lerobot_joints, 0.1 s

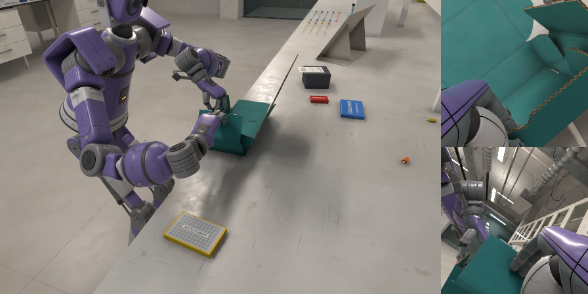R joints 60 36 -6 81 122 -91 -68, 495 -176 1007, 1 76 -65, 3 65 76, 55, tips 15 12 124, 21 81 126, 4 82 125, -12 82 122. L joints 86 30 -67 137 31 -107 75, 422 22 956, 7 -3 -100, -99 13 -7, 0, tips 16 -38 124, 21 -50 126, 3 -49 125, -12 -47 121. Torso joints 412. Base. Camera 807 -912 1479, -31 78 -55, 94 35 -2
{"right_j1.pos": 59.5, "right_j2.pos": 35.6, "right_j3.pos": -5.7, "right_j4.pos": 80.8, "right_j5.pos": 122.4, "right_j6.pos": -90.7, "right_j7.pos": -68.2, "right_grip.pos": 57, "right_thumb_x.pos": 14.9, "right_thumb_y.pos": 11.8, "right_thumb_z.pos": 124.3, "right_index_x.pos": 21.1, "right_index_y.pos": 81.3, "right_index_z.pos": 125.6, "right_middle_x.pos": 4.2, "right_middle_y.pos": 81.7, "right_middle_z.pos": 125.3, "right_ring_x.pos": -12.2, "right_ring_y.pos": 81.8, "right_ring_z.pos": 121.9, "left_j1.pos": 86.2, "left_j2.pos": 29.9, "left_j3.pos": -66.9, "left_j4.pos": 136.7, "left_j5.pos": 31.5, "left_j6.pos": -107.0, "left_j7.pos": 75.4, "left_grip.pos": 0, "left_thumb_x.pos": 15.7, "left_thumb_y.pos": -38.1, "left_thumb_z.pos": 123.7, "left_index_x.pos": 21.0, "left_index_y.pos": -50.1, "left_index_z.pos": 125.6, "left_middle_x.pos": 3.5, "left_middle_y.pos": -48.7, "left_middle_z.pos": 124.5, "left_ring_x.pos": -12.1, "left_ring_y.pos": -47.3, "left_ring_z.pos": 121.0, "t1.pos": 411.9, "forward.pos": 0.0, "left.pos": 0.0, "turn_left.pos": 0.0}

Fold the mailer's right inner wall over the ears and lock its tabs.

{"right_j1.pos": 61.3, "right_j2.pos": 32.9, "right_j3.pos": -7.7, "right_j4.pos": 81.5, "right_j5.pos": 120.0, "right_j6.pos": -87.9, "right_j7.pos": -67.0, "right_grip.pos": 58, "right_thumb_x.pos": 14.9, "right_thumb_y.pos": 11.4, "right_thumb_z.pos": 124.3, "right_index_x.pos": 20.4, "right_index_y.pos": 82.3, "right_index_z.pos": 125.6, "right_middle_x.pos": 4.4, "right_middle_y.pos": 81.7, "right_middle_z.pos": 125.3, "right_ring_x.pos": -12.2, "right_ring_y.pos": 82.0, "right_ring_z.pos": 121.9, "left_j1.pos": 86.2, "left_j2.pos": 29.9, "left_j3.pos": -66.8, "left_j4.pos": 136.7, "left_j5.pos": 31.6, "left_j6.pos": -106.8, "left_j7.pos": 75.3, "left_grip.pos": 0, "left_thumb_x.pos": 20.9, "left_thumb_y.pos": -79.0, "left_thumb_z.pos": 98.8, "left_index_x.pos": 18.1, "left_index_y.pos": -22.5, "left_index_z.pos": 110.4, "left_middle_x.pos": 4.9, "left_middle_y.pos": -39.5, "left_middle_z.pos": 119.4, "left_ring_x.pos": -11.7, "left_ring_y.pos": -45.3, "left_ring_z.pos": 120.1, "t1.pos": 411.9, "forward.pos": -0.1, "left.pos": 0.0, "turn_left.pos": 0.0}
